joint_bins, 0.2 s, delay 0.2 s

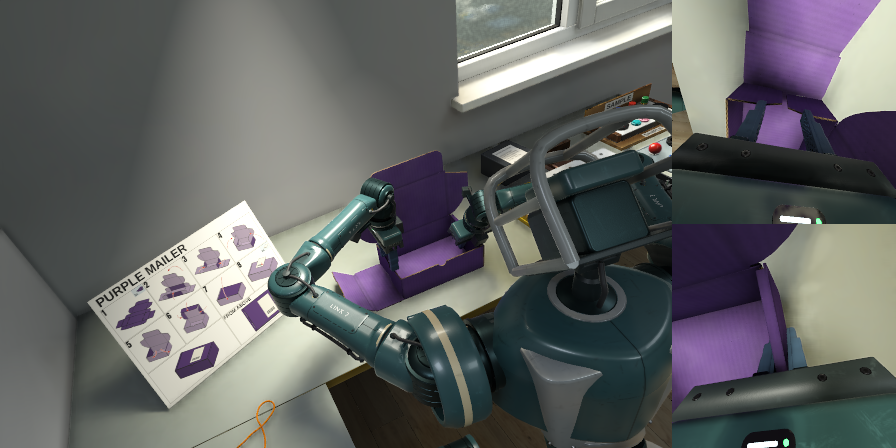R joints 91 23 -98 100 -116 73 -105, 523 -37 820, 45 6 -89, 12 -99 -1, 10. L joints 94 41 -87 96 -86 94 -28, 484 182 882, 2 -2 -100, 99 13 1, 50. Torso joints 266. Base. Camera -367 358 1698, 79 -6 -61, -22 -96 -19

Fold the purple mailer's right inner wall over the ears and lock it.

128 128 128 128 127 127 128 31 132 133 132 133 132 134 113 23 128 128 128 128
